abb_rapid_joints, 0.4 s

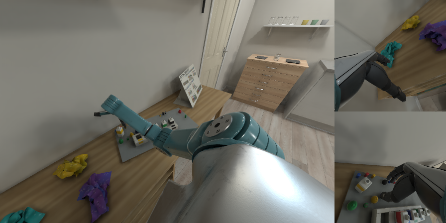R joints 44 17 -8 86 -13 -102 54, 578 -384 902, -1 0 -100, 51 -86 -1, 41, tips 15 19 124, 24 75 125, 7 75 125. L joints 12 9 -17 144 0 -114 19, 374 179 914, -6 0 -100, -100 0 6, 96, tips 15 12 123, 21 -106 124, 4 -106 125. Torso joints 301. Base. Head -60 38. Camera 114 -75 1370, 39 -68 -61, -87 -50 0
T_ROB_R: MoveAbsJ [43.6,17.3,-8.4,86.1,-12.5,-101.6,54.2], vmax, fine, tool0;
T_ROB_R: g_MoveTo 41.4;
T_ROB_R: Set_thumb [15.4,18.8,124.1];
T_ROB_R: Set_index [23.8,75.3,125.4];
T_ROB_R: Set_middle [6.6,75.2,125.0];
T_ROB_L: MoveAbsJ [12.3,9.2,-16.9,143.9,-0.4,-113.9,18.9], vmax, fine, tool0;
T_ROB_L: g_MoveTo 96.0;
T_ROB_L: Set_thumb [15.1,12.0,123.1];
T_ROB_L: Set_index [21.2,-105.7,124.2];
T_ROB_L: Set_middle [4.1,-106.2,125.3];
Set_torso [301.4];
Set_base [0.0,0.0,0.0];
Set_head [-60.1,37.9];

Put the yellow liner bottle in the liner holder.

T_ROB_R: MoveAbsJ [51.9,10.3,-11.8,70.9,-18.5,-98.8,62.6], vmax, fine, tool0;
T_ROB_R: g_MoveTo 41.6;
T_ROB_R: Set_thumb [15.5,18.6,124.1];
T_ROB_R: Set_index [23.8,75.7,125.3];
T_ROB_R: Set_middle [6.6,74.7,125.0];
T_ROB_L: MoveAbsJ [12.2,9.2,-16.8,143.9,-0.4,-113.9,18.9], vmax, fine, tool0;
Set_base [-0.1,-0.2,0.0];
